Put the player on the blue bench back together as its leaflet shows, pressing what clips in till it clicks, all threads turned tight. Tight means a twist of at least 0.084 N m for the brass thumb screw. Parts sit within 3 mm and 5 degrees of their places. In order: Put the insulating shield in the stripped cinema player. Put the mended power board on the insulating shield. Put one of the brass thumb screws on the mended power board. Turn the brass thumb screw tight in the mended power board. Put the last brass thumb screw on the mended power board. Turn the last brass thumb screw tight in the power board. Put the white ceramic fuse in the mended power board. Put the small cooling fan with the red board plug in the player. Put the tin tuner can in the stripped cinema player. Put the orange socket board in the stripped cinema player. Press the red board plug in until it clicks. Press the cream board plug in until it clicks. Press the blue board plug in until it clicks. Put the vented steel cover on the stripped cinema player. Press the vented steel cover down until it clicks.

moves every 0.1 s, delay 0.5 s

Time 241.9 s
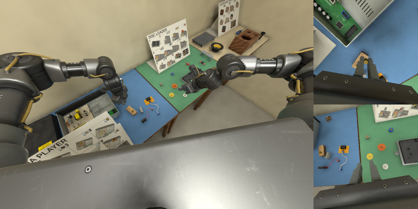C561 R541635349460582541571500570022e629561315 L445656336500600500524500597011e398563310

L462495491500458500500e474494482
L462498484500457500500e471494477
L464500479500457500500e470499474
L465502473500457500500e468504469
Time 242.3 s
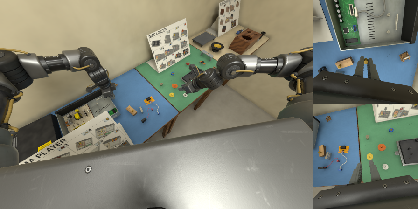C561 R541634349460582541571500570022e630561315 L428650342500600500463500593011e388556306

L466505467499457500500e469507467
L467506461500458500500e468506462
L469510458500459500500
L474519461500465500500
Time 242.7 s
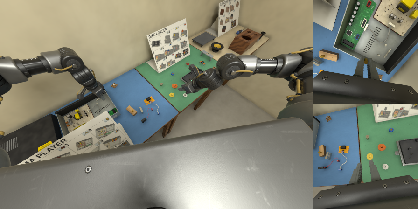C561 R541635349460582541571500570022e630561315 L412649337500600500416500554011e377555297

L482527470500475500500
L490534483500486500500
L497535494
L500523500
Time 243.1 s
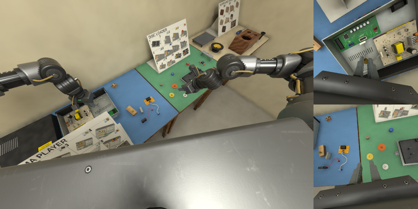C561 R541634349460582541571500570022e630561315 L396651321500600500401500487011e360558279

L501509501
hold
hold
hold
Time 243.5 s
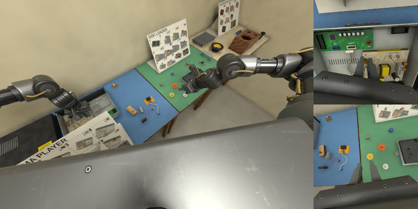C561 R541634350460582541571500570022e630561315 L391662313500600500407500463011e356563272

L500502500
L499505500499500499500
L500506500
L500505500500500500500
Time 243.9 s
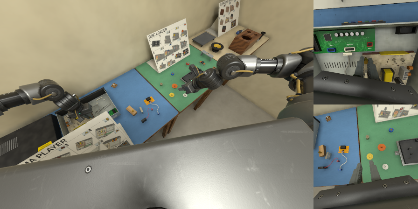C561 R541634349460582541571500570022e630561315 L391666313500600500407500463011e357567272

L500504500
L500503500
L500503499
hold
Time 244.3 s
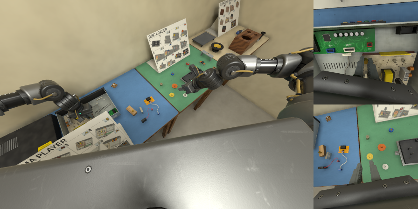C561 R541634349460582541571500570022e630561315 L391668313501600500407500464011e357567272

hold
L500501499500522500500
L500501499500545500500
L500501499500556500500
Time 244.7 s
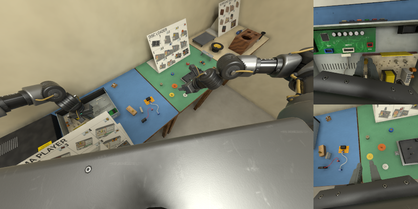C561 R541634349460582541571500570022e630561315 L391669313500600500407500464011e358568273

L500501499500557500500
L500501499500556500500e502492506
L500501499500557500500
L500501499500557500500
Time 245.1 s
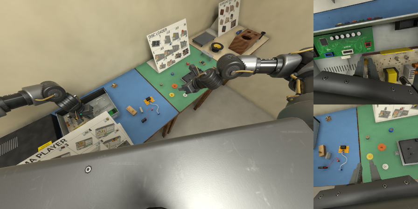C561 R541634349460582541571500570022e630561315 L391669313500600500401500483011e358568273

L500501499500557500500
L500501500500556500500e502493505
L499501500500557500500
L499501500500556500500
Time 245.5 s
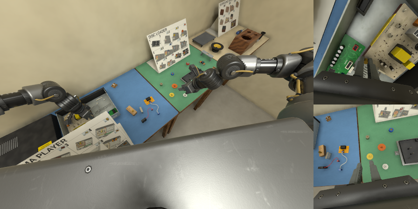C561 R541634349460582541571500570022e630561315 L391669313500600500420500560011e358566274

L499501500500556500500e502493505
L499501500500556500500
L500501500500556500500
L500501500500557500500e500500500
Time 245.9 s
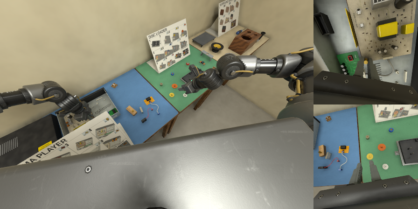C561 R541635349460582541571500570022e630561315 L391670313500600500489500599011e359564276

L500501500500556500500
L500501500500555500500
L500501500500556500500e500500500
L500501500500556499500
